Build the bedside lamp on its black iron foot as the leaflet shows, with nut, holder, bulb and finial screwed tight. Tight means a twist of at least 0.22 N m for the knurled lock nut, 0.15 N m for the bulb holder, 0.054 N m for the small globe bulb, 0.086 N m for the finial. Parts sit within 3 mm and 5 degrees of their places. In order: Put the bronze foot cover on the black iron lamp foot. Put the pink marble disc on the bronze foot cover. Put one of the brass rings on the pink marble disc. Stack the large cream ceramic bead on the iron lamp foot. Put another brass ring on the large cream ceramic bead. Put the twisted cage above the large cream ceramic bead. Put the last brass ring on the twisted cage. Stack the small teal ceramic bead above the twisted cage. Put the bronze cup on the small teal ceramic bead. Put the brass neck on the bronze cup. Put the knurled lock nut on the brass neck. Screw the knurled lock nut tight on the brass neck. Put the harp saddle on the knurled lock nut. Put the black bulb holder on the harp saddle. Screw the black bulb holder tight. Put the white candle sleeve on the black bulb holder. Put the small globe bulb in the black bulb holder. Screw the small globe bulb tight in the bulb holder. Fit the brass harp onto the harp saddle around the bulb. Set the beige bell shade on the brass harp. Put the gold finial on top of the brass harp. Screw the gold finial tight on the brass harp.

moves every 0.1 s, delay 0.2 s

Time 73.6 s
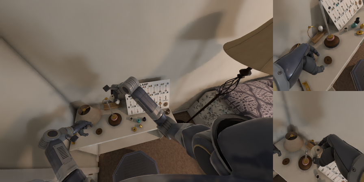C551 R456623342466593485459500591029t515516624i515575625m506545563r489542556l478542551e540623292 L412671303520598496479500402027t515482624i515424626m506456574r490460566l479461560e448632228

R500497499
R501499499
hold
hold
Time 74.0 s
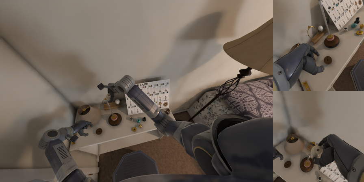C551 R453621342465593485461500592029t515516624i515575625m506545563r489542556l478542551e536621295 L412670303520598496479500402027t515482624i515424626m506456574r490460566l479461560e448632228

hold
hold
R502499499
hold
R502499499
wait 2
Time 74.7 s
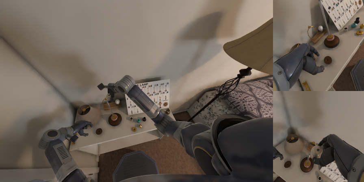C551 R453621342465593485461500592029t515516624i515575625m506545563r489542556l478542551e536621295 L412670303520598496479500402027t515482624i515424626m506456574r490460566l479461560e448632228

R496499494
R492499489
R490500487
R491502488
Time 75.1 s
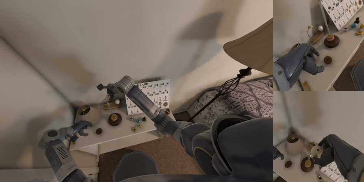C551 R452621340465593485461500592029t515516624i515575625m506545563r489542556l478542551e536621294 L412670303520598496479500402027t515482624i515424626m506456574r490460566l479461560e448632228

R495503491
R499505496
R501506499
R501506499
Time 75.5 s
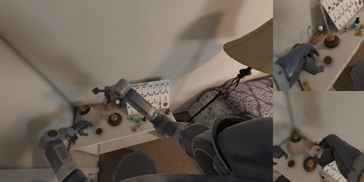C551 R449622337465593485461500592029t515516624i515575625m506545563r489542556l478542551e535621293 L412670303520598496479500402027t515482624i515424626m506456574r490460566l479461560e448632228

R501505499
R501505499
R501504499
R501503499500500499500
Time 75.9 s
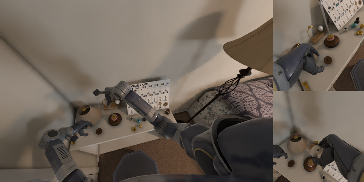C551 R448625337465593485461500592029t515516624i515575625m506545563r489542556l478542551e535622292 L412670303520598496479500402027t515482624i515424626m506456574r490460566l479461560e448632228

hold
hold
hold
R501508498
R501517498
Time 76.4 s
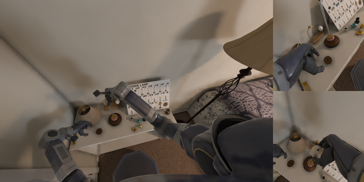C551 R449626337466593485461500592029t515516624i515575625m506545563r489542556l478542551e536623291 L412670303520598496479500402027t515482624i515424626m506456574r490460566l479461560e448632228

R502523499
R502527499
R501535499
R501542498
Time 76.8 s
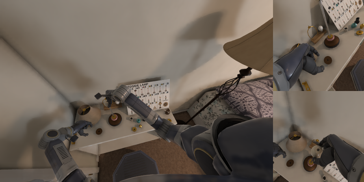C551 R449632337466593485461500592029t515516624i515575625m506545563r489542556l478542551e537624288 L412670303520598496479500402027t515482624i515424626m506456574r490460566l479461560e448632228

R501545498
R501545498
R501545499
R501545499
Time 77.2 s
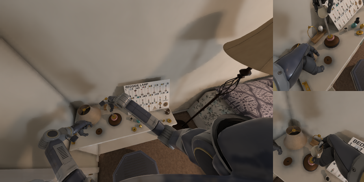C551 R448650337466593485461500592029t515516624i515576625m506545563r489542556l478542551e540628281 L412670303520598496479500402027t515482624i515424626m506456574r490460566l479461560e448632228

R501544498e505502495
R502540498
R502531499t500511499
R501522498
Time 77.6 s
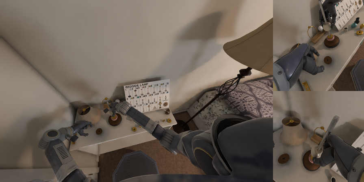C551 R448669337466593485461500592029t515517624i515576625m506545563r489542556l478542551e542629277 L412670303520598496479500402027t515482624i515424626m506456574r490460566l479461560e448632228

R501515498
R501511499
R501506499
hold
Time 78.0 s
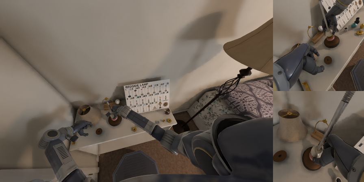C551 R449680337466593485461500592028t515517624i515576625m506545563r489542556l478542551e542629276 L412670303520598496479500402027t515482624i515424626m506456574r490460566l479461560e448632228

hold
Rt500508499i501490499
R501499499500499500500t500503500i500497500
Rt500499500i500501500
R502499499t500498500i500502500
